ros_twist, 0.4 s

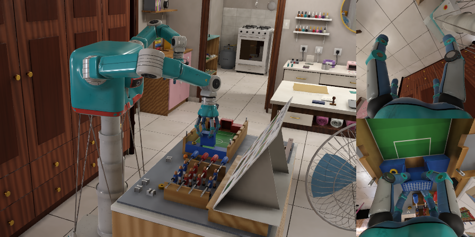R 523 -263 113, 3 -15 -99, 48 -86 15, 35, tips 0 -24 123, 24 0 123, 0 25 123, -26 0 123. L 271 361 186, -1 0 -100, 0 -100 0, 126, tips 0 73 123, 73 0 123, 0 -73 123, -73 0 123. Base. Camera 649 -1681 675, -16 93 -33, 98 19 4

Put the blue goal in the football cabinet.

right_twist: {linear: {x: -0.007, y: -0.007, z: -0.012}, angular: {x: -0.04, y: -0.02, z: 0.01}}
right_gripper: {position: 0.035}
right_thumb: {thumb_x: 0.000, thumb_y: 0.000, thumb_z: 0.000}
right_index: {index_x: 0.000, index_y: 0.000, index_z: 0.000}
right_middle: {middle_x: 0.000, middle_y: 0.000, middle_z: 0.000}
right_ring: {ring_x: 0.000, ring_y: 0.000, ring_z: 0.000}
left_twist: {linear: {x: 0.000, y: 0.000, z: 0.000}, angular: {x: 0.00, y: 0.00, z: 0.00}}
left_gripper: {position: 0.126}
left_thumb: {thumb_x: 0.000, thumb_y: 0.000, thumb_z: 0.000}
left_index: {index_x: 0.000, index_y: 0.000, index_z: 0.000}
left_middle: {middle_x: 0.000, middle_y: 0.000, middle_z: 0.000}
left_ring: {ring_x: 0.000, ring_y: 0.000, ring_z: 0.000}
cmd_vel: {linear: {x: 0.000, y: 0.000}, angular: {z: 0.000}}
